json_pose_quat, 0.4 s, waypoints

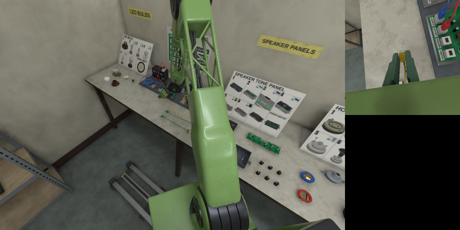R 845 18 78, 52 40 -75, 60 -80 0, 15. Base. Camera 15 172 785, 65 -20 -74, -29 -96 0
{"arm": {"position": [0.845, 0.018, 0.078], "rotation": [0.112, -0.889, -0.296, -0.332], "gripper": 0.015}, "base": [0.000, 0.000, 0.000]}

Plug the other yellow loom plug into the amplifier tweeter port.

{"arm": {"position": [0.849, 0.011, 0.124], "rotation": [0.098, -0.862, -0.465, -0.180], "gripper": 0.000}}
